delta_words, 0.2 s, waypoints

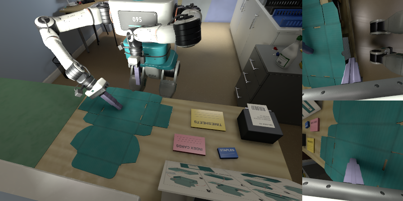R -201 578 486, 61 78 -17, -76 63 18, 0. L -110 561 649, -5 98 -20, 22 21 95, 0. Base. Camera 1335, -5 74 67, 100 6 0

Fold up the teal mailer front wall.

R right 1 down 9 away 6 tipaway 1 ccw 1 tipleft 1 L right 8 down 13 near 12 tipnear 2 cw 3
